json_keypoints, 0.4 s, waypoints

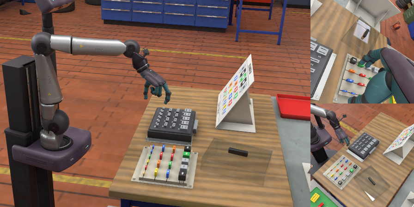R 460 168 227, 0 0 -100, 100 3 0, 76, tips 15 1 124, 24 90 126, 6 93 125, -10 41 66, -21 39 59. Base. Camera 1057 -1339 935, -34 85 -41, 92 38 3
{"arm": {"points": [459.9, 168.2, 346.6, 411.9, 166.5, 226.7, 507.5, 169.1, 226.5], "thumb": [15.3, 0.7, 124.2], "index": [23.9, 89.7, 125.6], "middle": [6.0, 92.9, 125.3], "ring": [-9.7, 40.5, 66.4], "little": [-21.5, 38.9, 59.5]}, "base": [0.0, 0.0, 0.000]}

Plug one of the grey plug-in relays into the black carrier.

{"arm": {"points": [535.2, 119.1, 288.9, 503.3, 115.7, 169.0, 566.5, 122.8, 168.8], "thumb": [15.2, 18.9, 124.3], "index": [23.7, 77.1, 125.6], "middle": [6.0, 76.9, 125.4], "ring": [-9.7, 40.7, 66.5], "little": [-20.5, 38.5, 60.1]}}
